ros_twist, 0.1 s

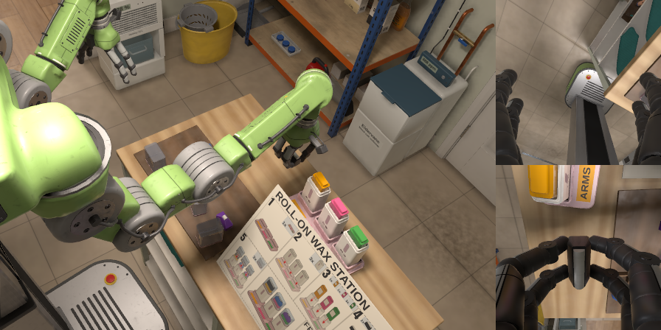R 627 -186 172, 0 0 -100, -100 8 0, 18, tips 19 -16 145, 18 18 146, -18 17 146, -18 -17 146. L 392 348 195, 0 0 -100, 42 -91 0, 126, tips 18 74 147, 18 -74 147, -18 -74 147, -18 74 147. Base. Camera 14 -590 1133, 42 38 -82, 77 -63 10

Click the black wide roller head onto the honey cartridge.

right_twist: {linear: {x: 0.060, y: -0.200, z: 0.047}, angular: {x: 0.02, y: 0.01, z: -0.28}}
right_gripper: {position: 0.003}
right_thumb: {thumb_x: 0.000, thumb_y: 0.000, thumb_z: 0.000}
right_index: {index_x: 0.000, index_y: 0.000, index_z: 0.000}
right_middle: {middle_x: 0.000, middle_y: 0.000, middle_z: 0.000}
right_ring: {ring_x: 0.000, ring_y: 0.000, ring_z: 0.000}
left_twist: {linear: {x: 0.000, y: 0.000, z: 0.000}, angular: {x: 0.00, y: 0.00, z: 0.00}}
left_gripper: {position: 0.126}
left_thumb: {thumb_x: 0.000, thumb_y: 0.000, thumb_z: 0.000}
left_index: {index_x: 0.000, index_y: 0.000, index_z: 0.000}
left_middle: {middle_x: 0.000, middle_y: 0.000, middle_z: 0.000}
left_ring: {ring_x: 0.000, ring_y: 0.000, ring_z: 0.000}
cmd_vel: {linear: {x: 0.000, y: 0.000}, angular: {z: 0.00}}
